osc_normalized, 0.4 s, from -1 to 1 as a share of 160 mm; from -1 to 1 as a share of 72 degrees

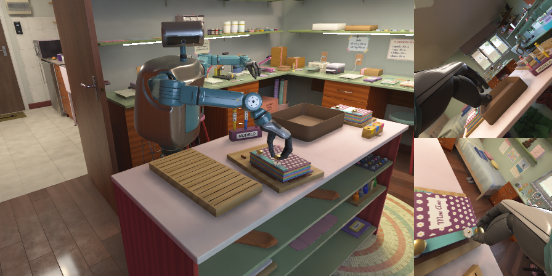R 646 -387 920, 0 0 -100, 100 -1 0, 16, tips 15 29 125, 22 59 126, 4 60 126. L 387 515 1038, 45 -50 -74, -49 56 -67, 14, tips 15 -32 124, 21 -61 126, 4 -61 125. Base. Camera 735 -1372 1385, -32 87 -38, 94 34 -3

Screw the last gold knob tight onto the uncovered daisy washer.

[-0.002, 0.077, -0.072, 0.000, 0.000, 0.000, 0.97, 0.000, 0.000, 0.000, 0.000, 0.000, 0.000, 0.000, 0.000, 0.000, 0.000, 0.000, 0.000, 0.000, 0.000, 0.000, 0.71, 0.000, 0.000, 0.000, 0.000, 0.000, 0.000, 0.000, 0.000, 0.000, 0.000, 0.000, 0.000]
